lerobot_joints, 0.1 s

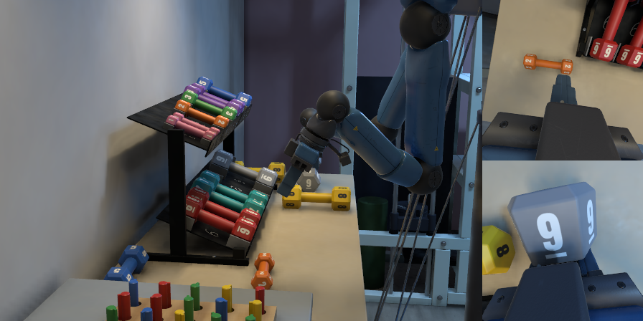R joints 30 19 78 -14 -85 48, 503 -526 47, 5 -30 -95, -98 -19 1, 37. L joints 42 -9 140 15 -106 -24, 368 398 212, 47 10 -88, 20 -98 0, 0. Torso joints 645. Base. Camera 14 1806 587, 30 -93 -21, -95 -31 0
{"right_j1.pos": 30.4, "right_j2.pos": 19.2, "right_j3.pos": 78.0, "right_j4.pos": -13.7, "right_j5.pos": -85.3, "right_j6.pos": 48.3, "right_grip.pos": 40, "left_j1.pos": 42.2, "left_j2.pos": -8.7, "left_j3.pos": 140.2, "left_j4.pos": 14.9, "left_j5.pos": -105.7, "left_j6.pos": -23.6, "left_grip.pos": 0, "t1.pos": 645.2, "forward.pos": 0.0, "left.pos": 0.0, "turn_left.pos": 0.0}

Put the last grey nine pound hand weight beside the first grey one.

{"right_j1.pos": 26.4, "right_j2.pos": 14.9, "right_j3.pos": 85.7, "right_j4.pos": -21.8, "right_j5.pos": -83.4, "right_j6.pos": 51.9, "right_grip.pos": 29, "left_j1.pos": 42.8, "left_j2.pos": -8.9, "left_j3.pos": 140.0, "left_j4.pos": 15.3, "left_j5.pos": -105.5, "left_j6.pos": -24.1, "left_grip.pos": 0, "t1.pos": 646.1, "forward.pos": 0.0, "left.pos": 0.0, "turn_left.pos": 0.0}
